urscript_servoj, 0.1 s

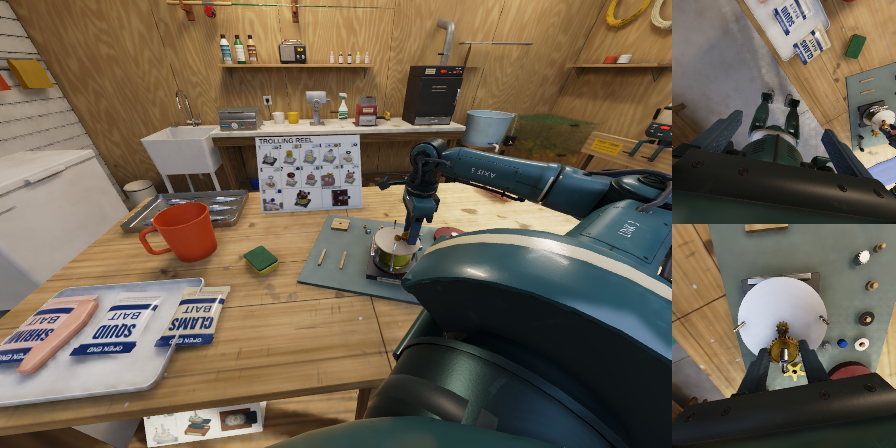R joints 85 110 -83 111 -87 92 -37, 261 -540 135, 0 1 -100, 62 -79 -1, 41. L joints 160 3 -121 63 -20 108 -130, 352 19 513, 0 0 -100, 0 -100 0, 110. Torso joints 448. Base. Head -47 35. Camera 89 -65 493, 55 -60 -57, -74 -68 0
servoj([1.4793, 1.9235, -1.4427, 1.9385, -1.5188, 1.6031, -0.6494]) # right
rq_move(160) # right
servoj([2.7861, 0.0589, -2.1182, 1.0969, -0.3498, 1.8828, -2.2650]) # left
rq_move(0) # left
set_torso([0.448])
set_base([0.000, 0.000, 0.0000])
set_head([-0.8278, 0.6094])

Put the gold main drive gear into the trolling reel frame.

servoj([1.4718, 1.9243, -1.4554, 1.9400, -1.5238, 1.5834, -0.6496]) # right
rq_move(174) # right
